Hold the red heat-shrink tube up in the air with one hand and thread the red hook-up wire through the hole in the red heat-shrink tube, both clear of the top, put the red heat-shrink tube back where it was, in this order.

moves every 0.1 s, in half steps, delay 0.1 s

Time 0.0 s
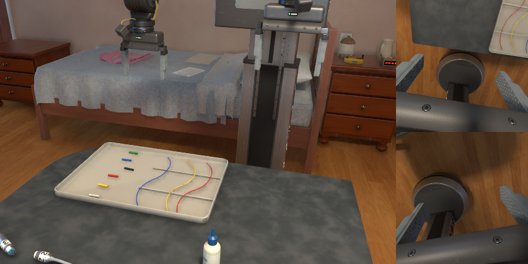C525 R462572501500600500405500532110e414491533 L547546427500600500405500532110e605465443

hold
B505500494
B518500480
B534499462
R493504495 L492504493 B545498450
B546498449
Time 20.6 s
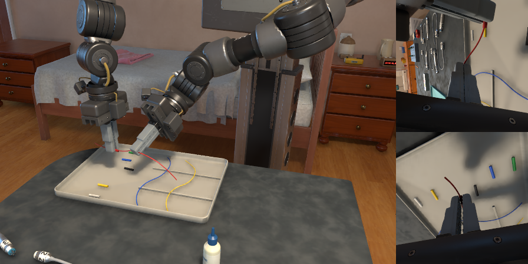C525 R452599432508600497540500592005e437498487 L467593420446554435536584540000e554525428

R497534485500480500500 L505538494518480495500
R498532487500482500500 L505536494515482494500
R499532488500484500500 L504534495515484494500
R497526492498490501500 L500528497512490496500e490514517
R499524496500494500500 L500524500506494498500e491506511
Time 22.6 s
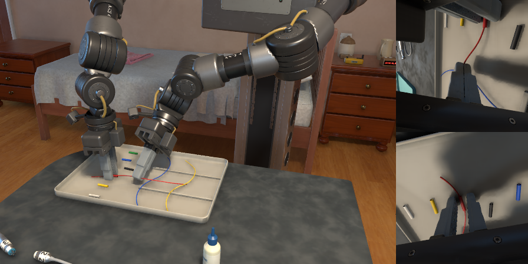C525 R451613428509600498522500598016e446509482 L468609418462568438531573561000e552537435

R497470500
R491454501
R477438506 L500500500503500500500
R456424511 L500500500506500498500
R440424515500500500540 L499500498514500495500
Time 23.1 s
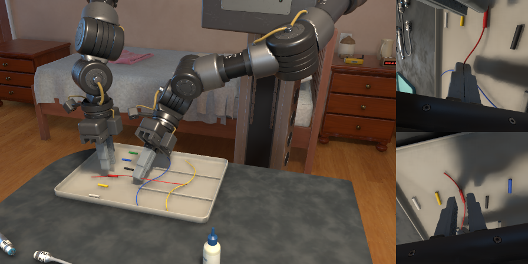C525 R449604428508600498522500598016e442502484 L468609418462569438531573561000e552537435

R429432518500500500540 L498502497522500490500
R434450517500500500540 L499504496528500488500
R448466512502500499530 L498504497530498487500
R466480507 L499504496531498488500
R485490503 L499502498532498487500
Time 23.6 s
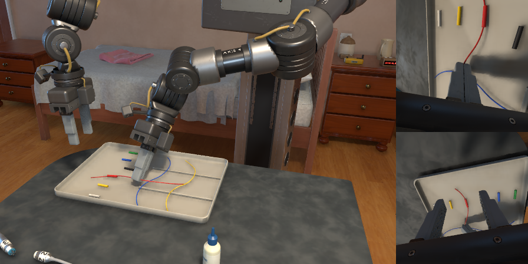C525 R433590432509600498522500598059e434491490 L467609417468582452536557574000e550536436

L500504497530498487500
R500500500 L500502500528498488500
L500502500523498491500
L500500500515500494500
L500500500508500497517
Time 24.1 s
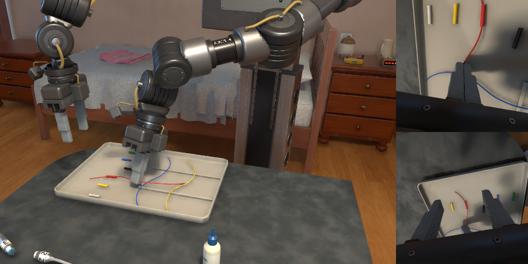C525 R431588432509600498522500598060e433490490 L467610417478594474539533586000e543531440

L500500500
hold
hold
L503494500
L504484502
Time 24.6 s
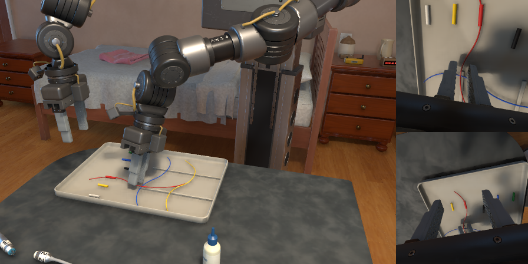C525 R431588432509600498522500598060e433490490 L467610417479595477540530587017e541530441

L509470506
L516454509
L526438506
L541424503e534470454
L551422496500500500540e541460447
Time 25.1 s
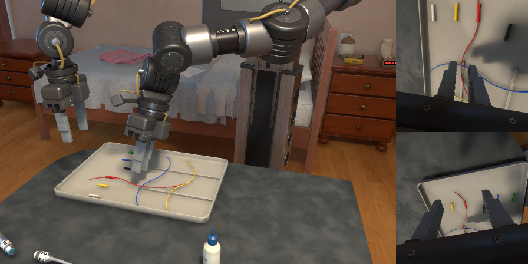C525 R431588432509600498522500598060e433490490 L470601418479595477539530587017e546528436

L553434492499500498540e536448450
L545452491500500497540e531454461
L530470494502500499540e521464473
L518484497502500499529
hold
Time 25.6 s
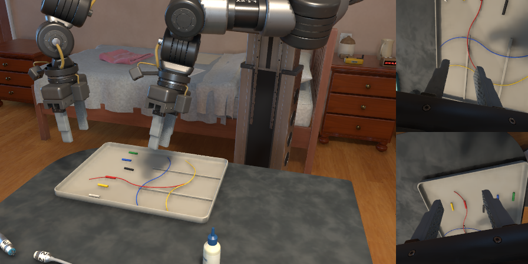C525 R431588432509600498522500598060e433490490 L481587417479595477539530587045e555518425

hold
L500500500
hold
hold
hold
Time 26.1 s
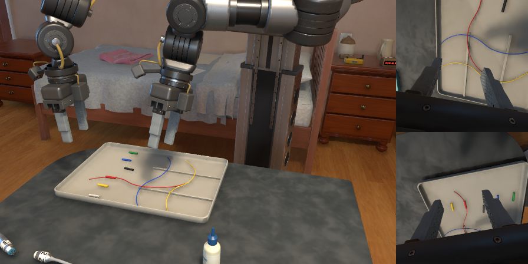C525 R431588432509600498522500598060e433490490 L482586417479595477540530587060e555517424

hold
hold
hold
hold
hold
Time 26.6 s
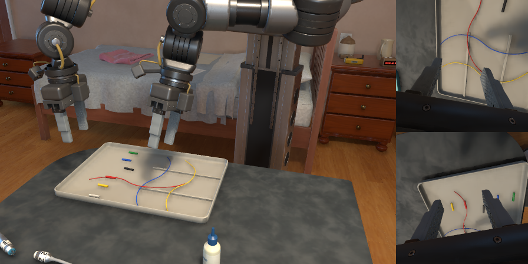C525 R431588432509600498522500598060e433490490 L482586417479595477540530587060e555517424

done
